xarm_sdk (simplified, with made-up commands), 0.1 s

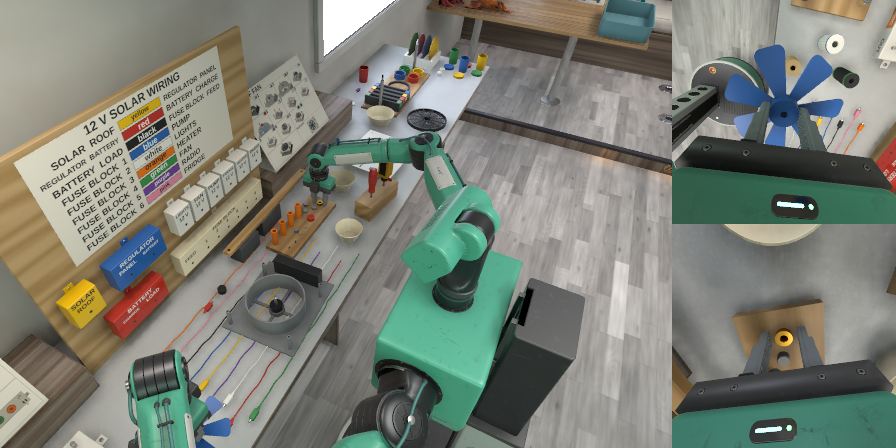R 651 -514 30, 0 0 -100, -100 0 0, 34. L 415 410 273, -1 0 -100, 100 0 -1, 36. Base. Camera 14 584 1160, 33 -63 -70, -88 -47 1
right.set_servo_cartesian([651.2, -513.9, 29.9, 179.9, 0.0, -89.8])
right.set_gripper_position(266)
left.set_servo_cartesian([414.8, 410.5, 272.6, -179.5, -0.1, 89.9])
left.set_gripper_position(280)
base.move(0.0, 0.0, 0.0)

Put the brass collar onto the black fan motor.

right.set_servo_cartesian([651.3, -514.5, 29.0, 179.9, 0.1, -89.7])
right.set_gripper_position(101)
left.set_servo_cartesian([415.1, 410.4, 272.7, -179.4, 0.0, 90.0])
left.set_gripper_position(203)
